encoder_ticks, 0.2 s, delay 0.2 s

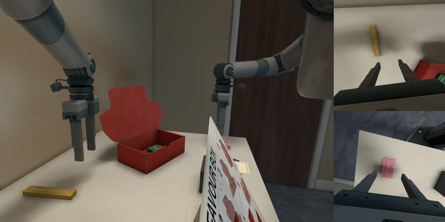R joints 56 57 -77 124 66 -86 35, 456 -290 96, -1 0 -100, -51 86 1, 89. L joints 96 39 -124 93 93 -60 85, 631 280 118, 0 0 -100, 54 -84 0, 66. Torso joints 814. Base. Camera 62 590 393, 61 -76 -23, -77 -63 2
2684,2701,1167,3462,2800,1065,2443,89,3139,2493,638,3108,3107,1370,3014,66,814,0,0,2048

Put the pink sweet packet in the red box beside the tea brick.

2668,2706,1163,3449,2781,1084,2430,89,3139,2493,638,3108,3107,1370,3014,66,814,0,0,2048
